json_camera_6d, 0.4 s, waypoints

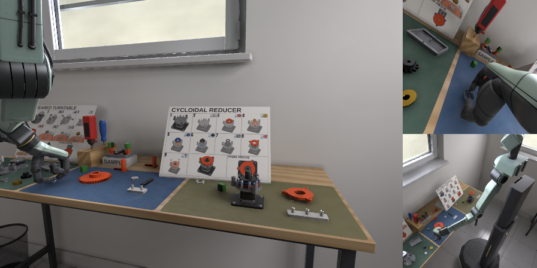R -537 173 852, 1 99 17, 52 -15 84, 13, tips 23 33 129, 23 77 131, 8 52 81, -13 49 73. Base. Camera 1096, -1 -99 -17
{"arm": {"position": [-0.537, 0.173, 0.852], "rotation": [-0.856, -0.076, 0.512, 0.518, -0.150, 0.842], "gripper": 0.013, "thumb": [0.023, 0.033, 0.129], "index": [0.023, 0.077, 0.131], "middle": [0.008, 0.052, 0.081], "ring": [-0.013, 0.049, 0.073]}, "base": [0.000, 0.000, 0.000]}

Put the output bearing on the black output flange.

{"arm": {"position": [-0.528, 0.117, 0.845], "rotation": [-0.849, -0.082, 0.522, 0.528, -0.148, 0.836], "gripper": 0.000, "thumb": [0.023, 0.039, 0.127], "index": [0.025, 0.070, 0.128], "middle": [0.008, 0.052, 0.077], "ring": [-0.013, 0.050, 0.069]}, "base": [-0.001, 0.000, -0.001]}
